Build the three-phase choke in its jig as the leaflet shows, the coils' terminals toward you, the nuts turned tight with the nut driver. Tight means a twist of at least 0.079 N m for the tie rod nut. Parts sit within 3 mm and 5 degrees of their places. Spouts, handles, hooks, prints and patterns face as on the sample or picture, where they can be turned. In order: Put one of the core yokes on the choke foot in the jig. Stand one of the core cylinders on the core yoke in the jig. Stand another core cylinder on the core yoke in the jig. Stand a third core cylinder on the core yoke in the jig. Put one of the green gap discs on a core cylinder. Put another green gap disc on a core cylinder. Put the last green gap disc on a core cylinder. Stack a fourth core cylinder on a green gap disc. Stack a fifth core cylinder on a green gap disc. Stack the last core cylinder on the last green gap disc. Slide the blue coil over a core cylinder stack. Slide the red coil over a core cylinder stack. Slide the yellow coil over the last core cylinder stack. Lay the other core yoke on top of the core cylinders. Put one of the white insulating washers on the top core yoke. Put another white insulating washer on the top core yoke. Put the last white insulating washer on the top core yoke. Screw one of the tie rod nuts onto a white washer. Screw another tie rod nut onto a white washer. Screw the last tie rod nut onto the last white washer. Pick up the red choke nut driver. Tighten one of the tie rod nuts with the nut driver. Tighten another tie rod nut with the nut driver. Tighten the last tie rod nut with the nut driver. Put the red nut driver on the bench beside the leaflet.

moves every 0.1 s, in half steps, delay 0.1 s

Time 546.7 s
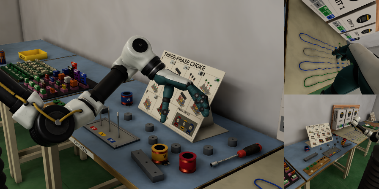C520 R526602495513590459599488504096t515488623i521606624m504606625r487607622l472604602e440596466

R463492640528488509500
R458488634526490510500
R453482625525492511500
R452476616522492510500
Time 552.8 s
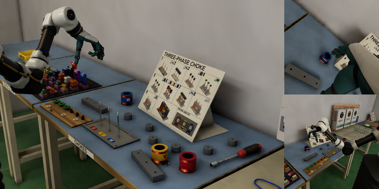C520 R441603646500600500578500562096t515488623i523606624m506606625r490540577l478539581e394602573

Rr500500498l500501494
R497504499t500509501i500488501m500491500r500500499l501500497
R499520503t500512501i500485501m500488500
R502544504t500514501i501487500m500488500
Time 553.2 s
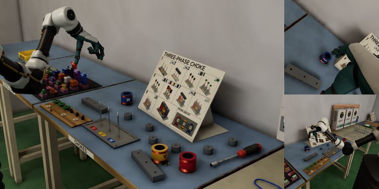C520 R441603646500600500578500562096t515490624i523602625m506604625r490540567l478539561e394602573

R503572507t500512500i501489500m500488500
R504590509t500513500i500489500m500488500
R505602511t500510500i500495500m500488500
R507602510t500504500i500496500m500495500
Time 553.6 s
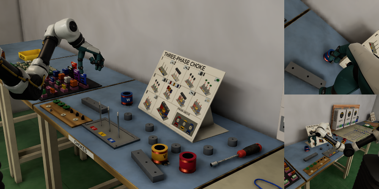C520 R442617648500600500578500562063t515507624i524584625m506587625r490540566l479539560e394607569

R507598510i500499500m501500500
R504584509t500510499i499493499m500496499r500500498l500500499
R502562505t500502500i500499500m500498500r500500499
R501536502t500511499i500494500m500492499r500500498l500500498
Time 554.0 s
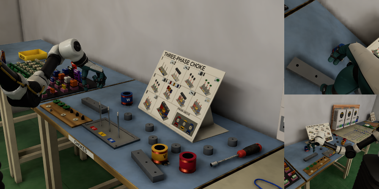C520 R443638650500600500578500562051t515514624i524579625m506581625r490540566l479539560e393612564

R500514500t500497500i500502500m500501500r500500501l500500501
R497502499i500502500m500502500l500500501
hold
hold
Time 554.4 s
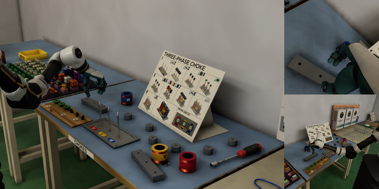C520 R444643651500600500578500562047t515517624i523578625m506579625r490540566l479539559e393613563

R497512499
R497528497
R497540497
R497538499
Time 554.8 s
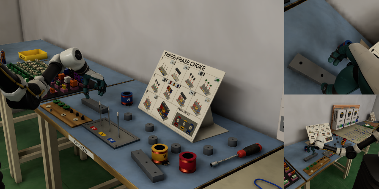C520 R443647650500600500578500562050t515515624i524579625m506580625r490540566l479539560e393613563

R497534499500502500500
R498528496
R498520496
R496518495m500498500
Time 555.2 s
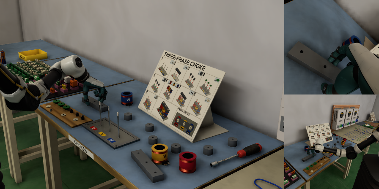C520 R444655651500600500579500562052t515514624i524582625m506582625r490540566l479539560e392614562

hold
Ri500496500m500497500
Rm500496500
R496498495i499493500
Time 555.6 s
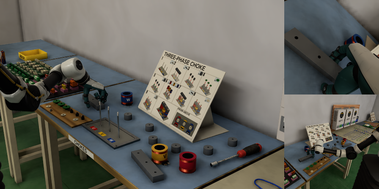C520 R444657651500600500579500562053t515514624i524584625m506582625r490540566l479539560e392614562

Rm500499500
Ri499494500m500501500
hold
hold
